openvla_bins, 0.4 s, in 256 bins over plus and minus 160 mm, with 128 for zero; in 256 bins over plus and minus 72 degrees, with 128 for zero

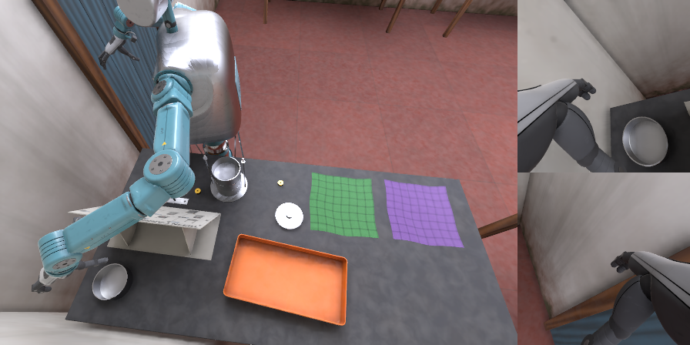R -680 -535 1178, -2 51 86, -91 35 -23, 96, tips 15 -33 110, 21 125 110, 4 127 111. L -518 290 682, 9 48 87, 92 -38 12, 96, tips 15 34 109, 22 -128 109, 4 -128 111. Base. Camera 965, 2 -51 -86

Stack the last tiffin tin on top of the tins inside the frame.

128 128 128 128 128 128 255 128 128 128 128 128 128 128 128 128 127 159 178 128 128 128 255 128 128 128 128 128 128 128 128 128 128 128 128
